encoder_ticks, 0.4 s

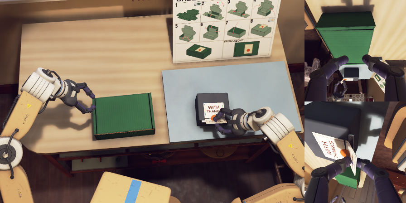R joints 149 75 -117 112 -72 32 -44, 404 -347 111, 29 48 -83, -95 7 -29, 0, tips 0 -14 146, 0 0 145. L joints 129 14 -108 56 -70 54 -34, 515 99 164, 0 -54 -84, 100 1 -1, 25, tips 0 22 146, 0 -21 146. Torso joints 273. Base. Camera 7 -56 1389, 37 -5 -93, -11 -99 1
3743,2901,719,3322,1229,2408,1553,0,0,-14,146,0,0,145,3518,2208,819,2681,1247,2663,1657,25,0,22,146,0,-21,146,273,0,0,2048

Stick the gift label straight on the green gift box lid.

3747,2890,723,3309,1220,2418,1551,0,0,-2,142,0,-9,139,3518,2208,817,2680,1247,2664,1656,26,0,21,146,0,-20,146,273,0,0,2048
